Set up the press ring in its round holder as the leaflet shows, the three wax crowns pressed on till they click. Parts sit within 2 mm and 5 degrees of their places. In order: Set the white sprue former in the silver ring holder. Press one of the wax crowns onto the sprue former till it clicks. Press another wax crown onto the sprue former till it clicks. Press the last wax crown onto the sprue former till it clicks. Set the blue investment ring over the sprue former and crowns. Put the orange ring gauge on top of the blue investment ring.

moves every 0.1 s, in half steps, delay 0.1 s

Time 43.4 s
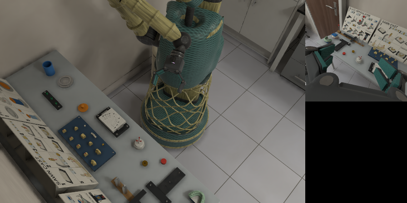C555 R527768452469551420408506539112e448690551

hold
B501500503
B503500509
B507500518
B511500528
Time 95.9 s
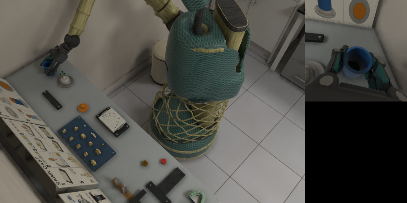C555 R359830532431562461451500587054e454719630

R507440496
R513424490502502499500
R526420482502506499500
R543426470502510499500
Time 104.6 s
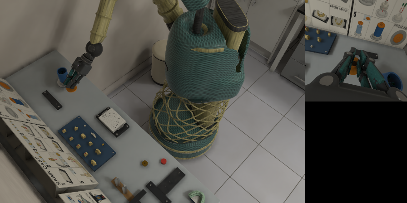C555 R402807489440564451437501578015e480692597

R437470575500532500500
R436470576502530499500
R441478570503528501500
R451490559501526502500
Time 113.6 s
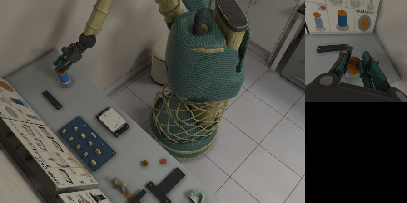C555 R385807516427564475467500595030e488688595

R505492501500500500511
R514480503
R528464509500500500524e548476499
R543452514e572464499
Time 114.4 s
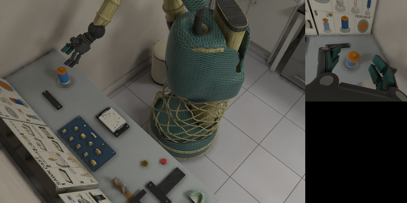C555 R399793521427563474467501594090e508679597

R520484507e539488491
Re516496492
hold
hold
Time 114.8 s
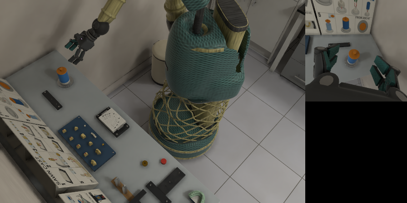C555 R403790522427563474467501594095e517676596

hold
hold
hold
hold
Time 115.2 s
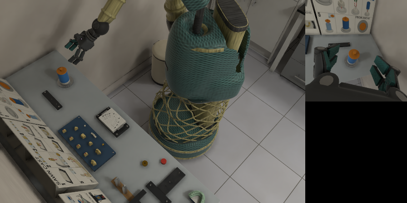C555 R403790522427563474467501594095e517676596

hold
hold
hold
hold
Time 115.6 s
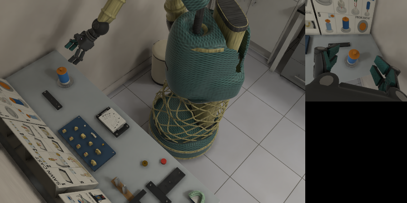C555 R403790522427563474467501594095e517676595

hold
hold
hold
hold
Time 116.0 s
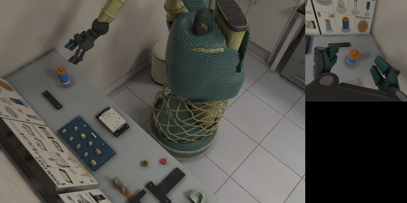C555 R403790522427563474467501594095e517676595

done
